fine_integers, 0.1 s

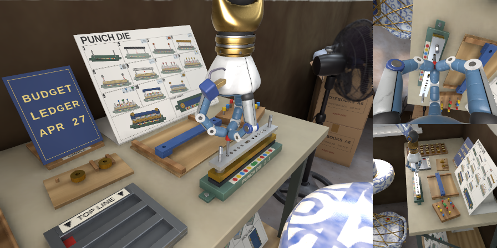R 383 -18 909, 0 0 -100, 97 -25 0, 5, tips 0 -11 132, 9 5 132, -9 5 132. Base. Camera 158 301 1126, 65 -61 -44, -69 -72 -2
38348,-1801,90943,-24784,-19261,43,535,0,-1105,13200,920,502,13210,-924,498,13205,0,0,0

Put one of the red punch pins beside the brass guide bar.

38353,-1793,90623,-24790,-19264,20,52,0,-878,13096,469,252,12865,-476,247,12873,14,9,0
